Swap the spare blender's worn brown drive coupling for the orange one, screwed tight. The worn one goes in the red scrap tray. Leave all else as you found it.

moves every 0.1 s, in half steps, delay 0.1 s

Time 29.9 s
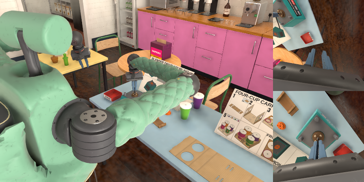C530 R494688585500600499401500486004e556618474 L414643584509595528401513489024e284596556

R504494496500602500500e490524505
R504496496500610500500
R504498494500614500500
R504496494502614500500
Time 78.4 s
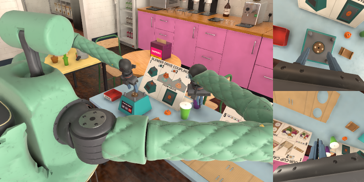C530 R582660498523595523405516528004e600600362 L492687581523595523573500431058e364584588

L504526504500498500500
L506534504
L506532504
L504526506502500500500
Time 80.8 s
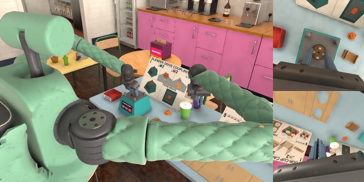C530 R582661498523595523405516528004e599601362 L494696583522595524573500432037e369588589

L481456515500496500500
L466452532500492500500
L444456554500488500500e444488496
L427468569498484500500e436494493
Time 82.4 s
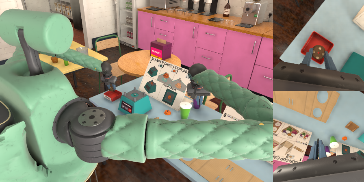C530 R582660498523595523405516528004e600599362 L449711627513595530591500460037e332600583

L498502500
hold
hold
L500496498
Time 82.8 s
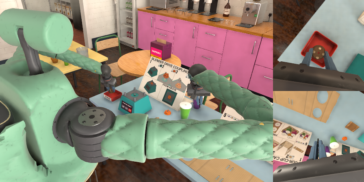C530 R582660498523595523405516528004e600599362 L448715628513595530592500460037e333602584

hold
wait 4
L502494496
hold
hold
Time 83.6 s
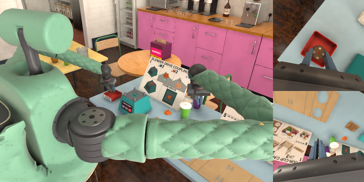C530 R582660498523595523405516528004e600599362 L449715628513595530592500460037e333602584

hold
L502504500
L506514502
L508530503
L508542503
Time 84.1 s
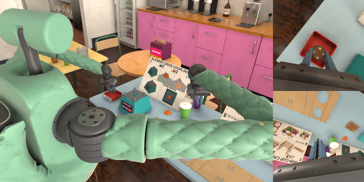C530 R582660498523595523405516528004e600599362 L449716628513595530592500460037e334603584

L504544502
L502534498
L500520498
L498508498e524502506
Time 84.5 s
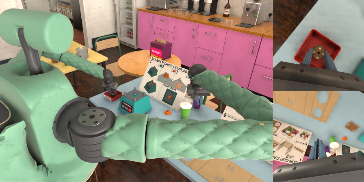C530 R582660498523595523405516528004e600599362 L451725629513595530592500460037e338607585

Le522500506
L500498498500502500500
L500496498
hold
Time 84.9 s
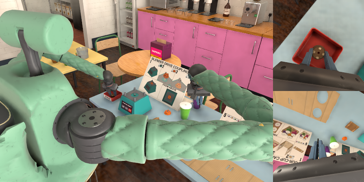C530 R582660498523595523405516528004e599600362 L450727629513595530592500460037e339607585

L498498498500500500515
hold
hold
hold
hold
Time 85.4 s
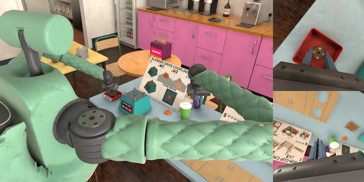C530 R582660498523595523405516528004e600600362 L450727629513595530591500460037e339607585

hold
hold
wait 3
L500488498
L500480498
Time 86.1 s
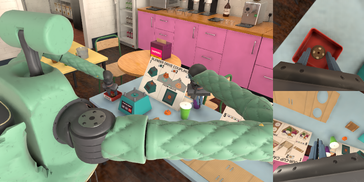C530 R582660498523595523405516528004e600600362 L450727629513595530591500460052e339607585

L506464500
L514450503
L533434510500500498500
Re501504510 L553428514500502498506e545476511
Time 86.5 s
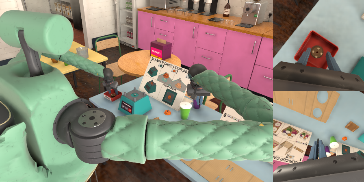C530 R582660498523595523405516528004e600600362 L452721629513595530592500460052e338605585

L575428513500504498500e571474515
L595428511500504498500
L608436500500506498500
L609444490500508498500
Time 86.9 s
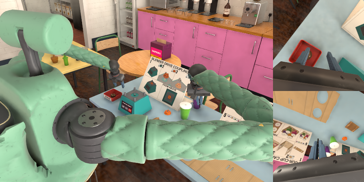C530 R582660498523595523405516528004e600600362 L467707633515594529591498458058e348599587

L612452478498508496500e600488509
L615458466498508496500
L611468458500508498500
L612476450500508498500
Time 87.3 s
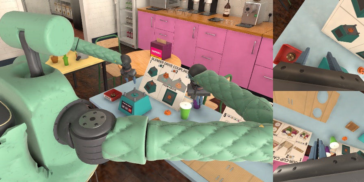C530 R582661498523595523405516528004e600601362 L490697629519594527588496453058e365596589

L610486442498508498500e606510498
L605494437498508498500e605512494
L601498431498508496500e605510490
L598508423498510496500e605518486
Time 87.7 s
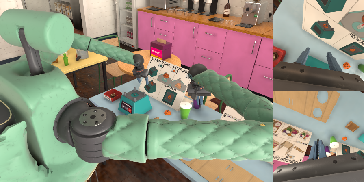C530 R582660498523595523405516528004e600600362 L514694618521594525585495448058e384595589

Re501498514 L594510419498510498500
L584520418498508498500
L581526412500506498500
L565536412500506500500
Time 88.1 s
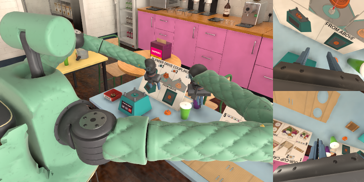C530 R582660498523595523405516528004e599600362 L535697602524594522581493442058e403597586

L555542410502506500500
L542544415504504502500
L530548418504502504500e578530474
L519546427506502504500
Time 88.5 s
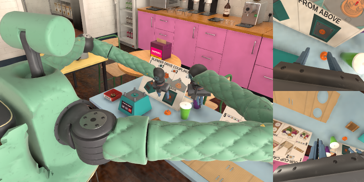C530 R582660498523595523405516528004e599600362 L547706584524594523579494439058e417602582

L508542440506500502500
L501536452504500502500
L498522468502500502500
L497512482502500502500
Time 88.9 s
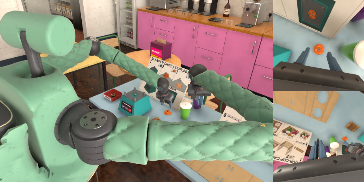C530 R582660497523595523405516528004e599599362 L550716570522594526579499439058e427606578

hold
hold
L498496500
hold
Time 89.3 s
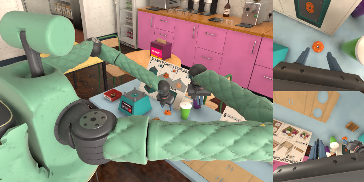C530 R582660498523595523405516528004e599599362 L551718568521594527579500439058e429607578

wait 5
L494498502
hold
hold
hold
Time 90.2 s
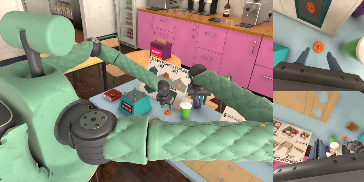C530 R582660498523595523405516528004e599599362 L550718568521594527579500439058e428607578

L500504502
L502514506
L503526510
L503534512
L503534510
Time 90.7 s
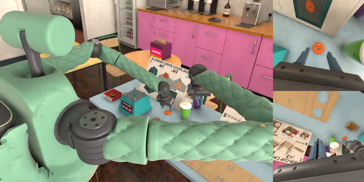C530 R582660498523595523405516528004e599599362 L551721570521594527579500439058e429609577

L503524508
L502516504
L500508504
L498502502
